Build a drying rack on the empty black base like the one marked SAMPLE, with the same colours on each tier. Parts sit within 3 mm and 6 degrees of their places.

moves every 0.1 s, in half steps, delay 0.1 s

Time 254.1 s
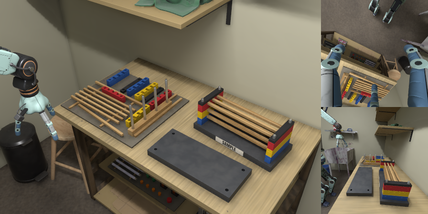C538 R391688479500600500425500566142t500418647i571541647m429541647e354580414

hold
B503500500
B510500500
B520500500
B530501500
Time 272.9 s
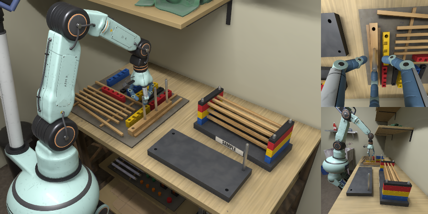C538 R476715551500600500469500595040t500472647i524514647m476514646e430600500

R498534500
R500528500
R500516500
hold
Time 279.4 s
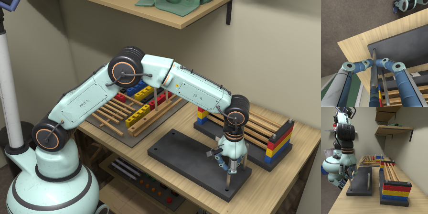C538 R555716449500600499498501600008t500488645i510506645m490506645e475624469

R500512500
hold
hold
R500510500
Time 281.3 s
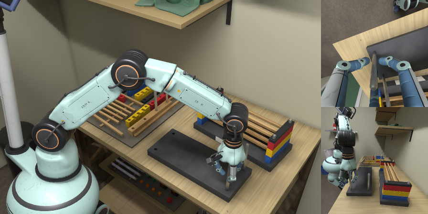C538 R555723449500600499498501600028t500477646i519511646m481511646e477626468

R500466500t500495500
R500442500
R500426500
R500428500
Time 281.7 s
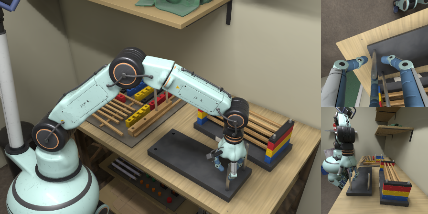C538 R555714449500600499498501600038t500473646i524513647m477513647e474622469

R500442500
R500464500
R502486500
hold
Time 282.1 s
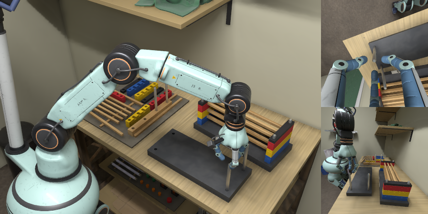C538 R555703449500600499498501600039t500472646i524514647m477514647e472621469

R500500500
hold
hold
hold
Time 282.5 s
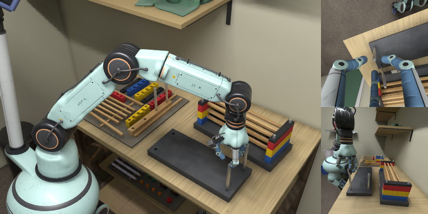C538 R555703449500600499498501600039t500472646i524514647m477514647e472621469

hold
R488492516
R474486536502502498500
R459490560
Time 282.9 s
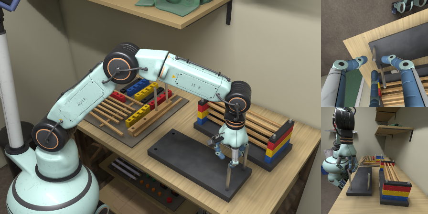C538 R553702451500600499498501600039t500472646i524514647m477514647e469618471

R447502575504502498500
R442510584
R440514586504500498500
R443516588504498498500
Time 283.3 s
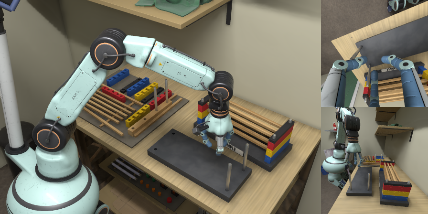C538 R542703468502600501499499600039t500472646i524514647m477514647e458609479

R443518588504496499500
R445518588504496499500
R446518585504494498500
R445518588504494498500
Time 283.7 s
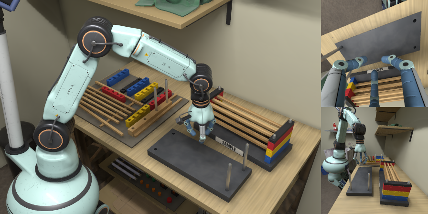C538 R530707487504600503496497600039t500472646i524514647m477514647e449604486

R444516586504494499500
R447516587504492499500
R446518585502492498500
R445520588504494498500
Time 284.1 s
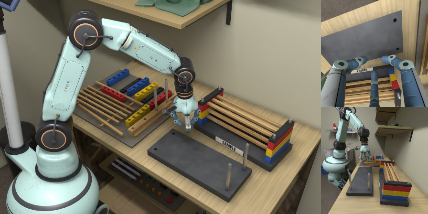C538 R517711509506600505490496599039t500472646i524514647m476514647e441601490

R442518584504496499500
R440518584504498499500
R440520584504498498500
R440520584506500497500
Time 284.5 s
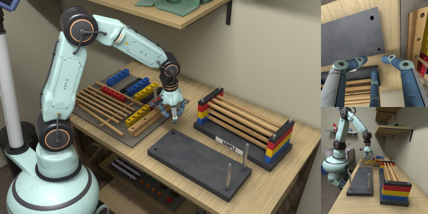C538 R506715525507599507488494599039t500472646i524514647m476514647e436600494

R440520584
R448518581504504499500
R454516580504504499500
R468512567504502499500
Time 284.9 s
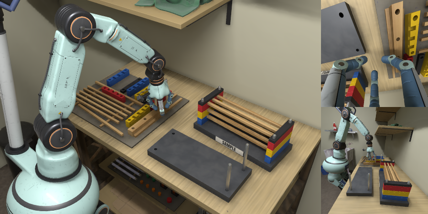C538 R493719545509599509490491599039t500472646i524514647m476514647e434601499

R482508547
R493504521
R499502506
hold
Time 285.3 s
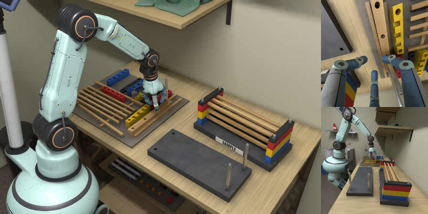C538 R490720552509599510490490599039t500472646i524514647m476514647e435602501

hold
R499502522
R497506543
R497510553
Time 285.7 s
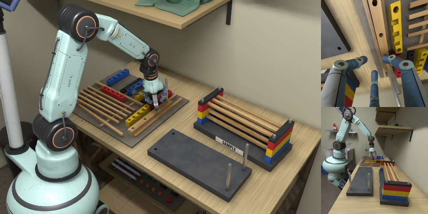C538 R490721556509599511490490599039t500472646i524514647m476514647e436603503

R496508551
R497506543
R498504534
R499502520
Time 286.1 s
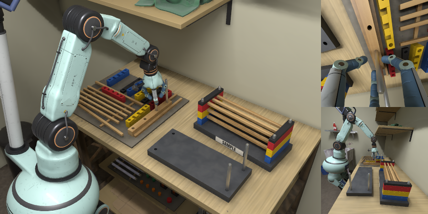C538 R490722566509599510490491599039t500472646i524514647m476514647e438606509

hold
hold
Rt500506500i494497500m505497500
Rt500512500i489494500m511494500
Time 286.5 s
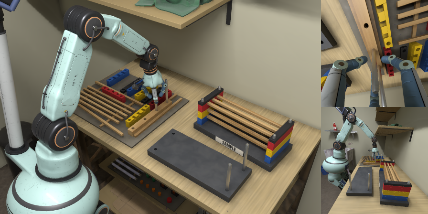C538 R489723566509599511490490599037t500473646i523513647m477513647e438606509

Ri489494500m511494500
Rt500502500i497498499m503498499
Rt500505498i493496496m507496496
Rt500501500i497498499m502498499
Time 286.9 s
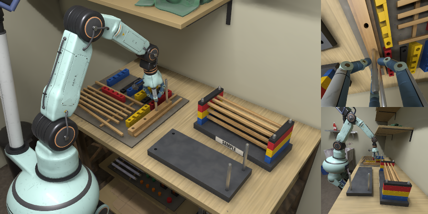C538 R489723566509599511490490599015t500484646i513507645m487507645e438606509

Rt500505499i493496498m506496498
Rt500506498i492495497m508495497
Rt500503500i499499501m501500501
Rt500501500i500501500m500501500
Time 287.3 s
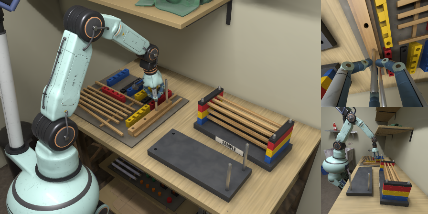C538 R489722566509599511490490599009t500486646i510506646m490506646e438606509

Rt500503498i496498497m504498498
R500502500t500506497i492495495m507495496
R500498500t500505497
R500480500t500506498
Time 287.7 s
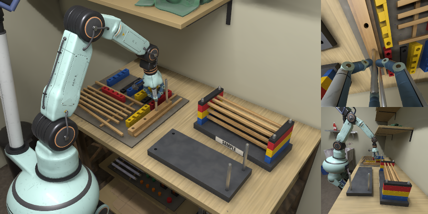C538 R489722566509599511490490599008t500486645i509505645m490505645e438606509

R500460500i493496497
R500454500
R500460500m507496496
R500476500
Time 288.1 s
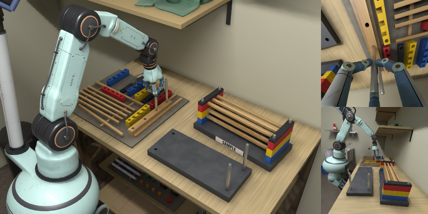C538 R489714566509599511490490599008t500487646i509506645m490505645e435604506

hold
hold
hold
R510494481500494500500
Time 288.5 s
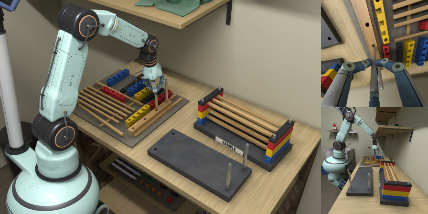C538 R489713566509599511490490599008t500487646i509506645m490505645e435603505

R521490457498488500500
R534492431496482501500
R539498412496476501500
R544500404496476501500
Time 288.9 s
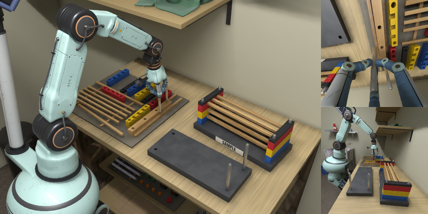C538 R497711550507599510475492596008t500487646i509506645m490505645e435601500

R544502404496478501500
R545504408496478501500
R544508414496480501500
R534512433496484501500
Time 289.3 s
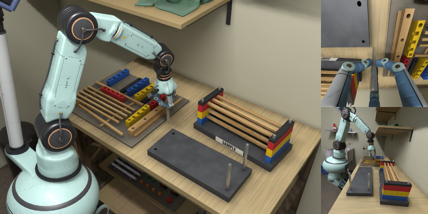C538 R505712533505599509462494592008t500487646i509506645m490505645e437601495

R521512457498490500500
R510508481498494498500
R503504494
hold
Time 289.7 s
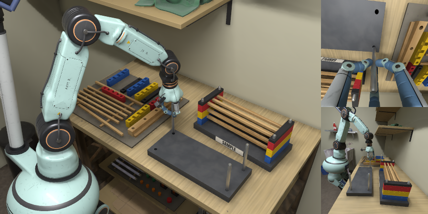C538 R508714527505600508457495590008t500487646i509506645m490505645e439601494

hold
R500504500
R500508500
R500510502
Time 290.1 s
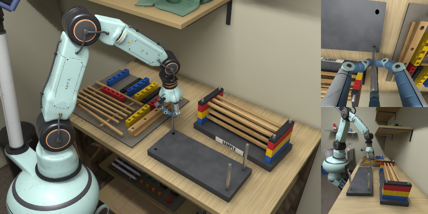C538 R508715527505600508457495590008t500487646i509506645m490505645e439602495

R500510502
R500514500
R500518498i494495496m507497496
R500514500
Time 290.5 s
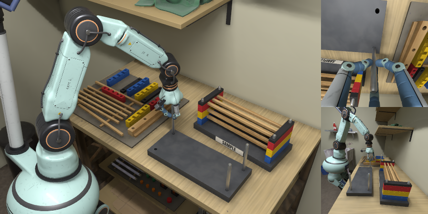C538 R508718527505600508457495590008t500487646i509506645m490505645e441603495

hold
hold
hold
R500508500
R500518500
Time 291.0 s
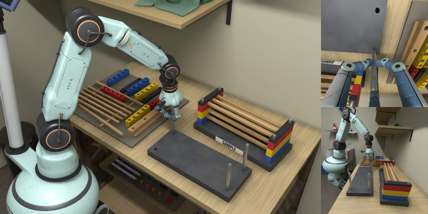C538 R508720527505600508457495590008t500487646i510505645m491506645e442603496

R500522500
R500518500
hold
R500502500
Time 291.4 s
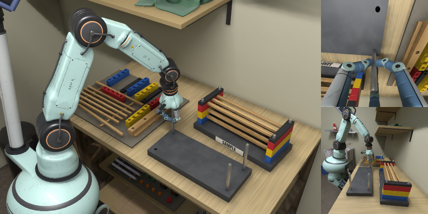C538 R508723527505600508457495590007t500487646i510505645m491506645e444604497

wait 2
Rt500503498i497498498m503498498
Rt500501500i499500500m501500500
Rt500498500i502501500m498501500
Rt500496500i504502500m496502500
Rt500491500i508505500m492504500
Ri509505501m492505501
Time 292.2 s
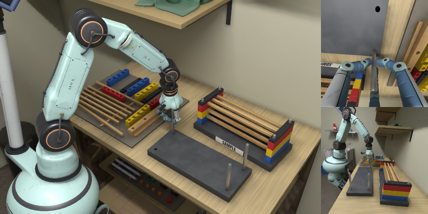C538 R508723527505600508457495590016t500482646i513507645m487508645e444604497

hold
Ri503502501
R500488500t500495500i505503500m494503501
R500464500
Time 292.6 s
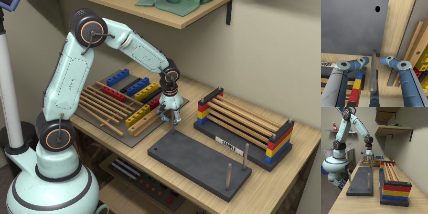C538 R508721527505600508457495590033t500475646i521512646m479512646e443604496

R500440500i504502500
R500426500
R500428500
R500440500
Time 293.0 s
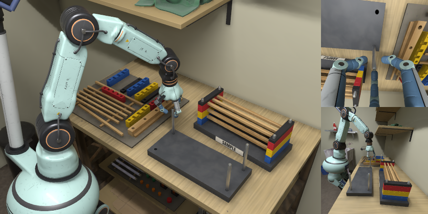C538 R508708527506600508457495590039t500473646i524513646m476514646e436600493

R500462500
R500486500
hold
hold
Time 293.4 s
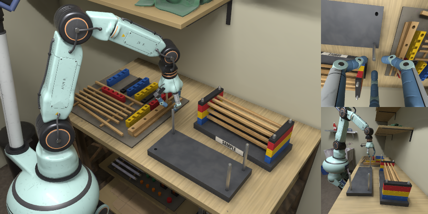C538 R508703527505600508457495590039t500472646i524513646m476514646e434599492

R502488514502498498500
R502480532503498496500
R499490557505500493500
R493512573507506493500
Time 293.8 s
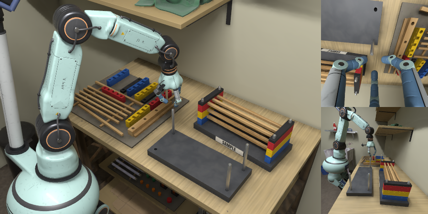C538 R508701535509599511457494590039t500472646i524513646m476514646e433599493

R488534578509518495500
R485548574512528497500
R483556573512530498500
R485556570510530499500
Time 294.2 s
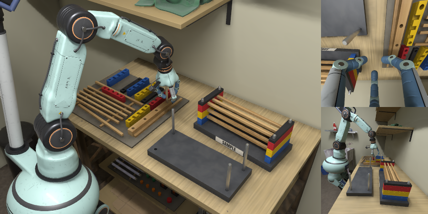C538 R506710550513598515472489595039t500472646i524513646m476514646e437602499

R487554570510528499500
R490546568508522499500
R493530553506512499500
R495518537504506499500
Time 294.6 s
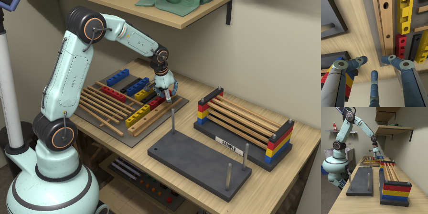C538 R503720565517597518488484598039t500472646i524513646m476514646e441606507

R498506518
R499502506
hold
hold
R497502521
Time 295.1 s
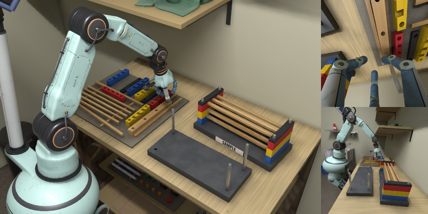C538 R503721567517597518489483598039t500472646i524513646m476514646e441607508

R495506543
R495508553
R494506551
R498504545
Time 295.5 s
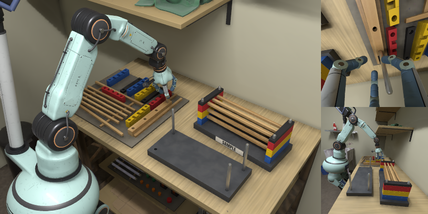C538 R502722578517597518489483598039t500472646i524513646m476514646e443611513

R498504534
R499502520
hold
hold
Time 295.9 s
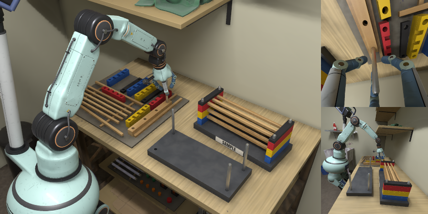C538 R502722582517597518489483598039t500472646i524513646m476514646e444613516

Rt500505500i496498500m505497500
Rt500511500i490495500m510494500
Rt500511500m510494500
Rt500510500i491495500m507496500
Rt500503499i496498498m505497498
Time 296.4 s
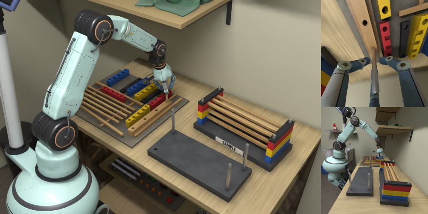C538 R502722582517597519489483598019t500483646i516509646m485509647e444612516

Rt500503500i497498500m503498500
Rt500502499i498498499m504498498
Rt500505498i494496498m507496497
Rt500499500i500499500m501500500
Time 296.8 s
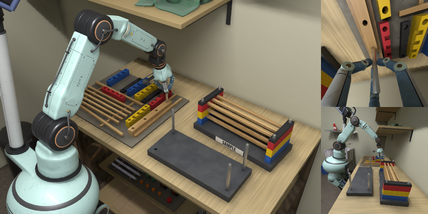C538 R502722582517597519489483598010t500487646i512507646m489506645e444612516

Rt500503499i496498498m504498498
Rt500506497i493496496m507496496
Ri492496496
hold
